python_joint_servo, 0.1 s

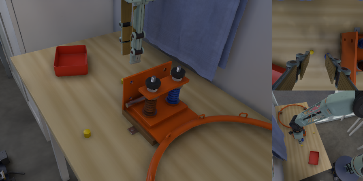R joints -56 49 88 0 43 156, 520 726 135, 0 1 -100, 99 -17 0, 47. Torso joints 160. Camera 1007 358 465, -61 50 -62, 60 80 5
arm.servo_j([-0.978, 0.850, 1.534, -0.001, 0.751, 2.720])
arm.gripper.move(0.047)
torso.move(0.160)

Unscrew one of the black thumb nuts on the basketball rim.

arm.servo_j([-0.943, 0.855, 1.425, 0.006, 0.861, 2.742])
